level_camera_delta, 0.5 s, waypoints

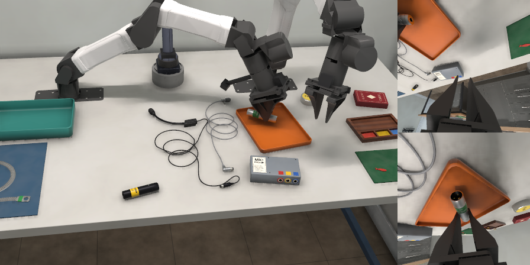R 219 790 1101, 49 86 -16, 40 -6 92, 19. L 332 692 968, -21 92 -33, 83 -1 -55, 24. Camera 819, 2 61 79, 100 -4 0

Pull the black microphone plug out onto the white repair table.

R502511500500500499490 L500500500500500500499
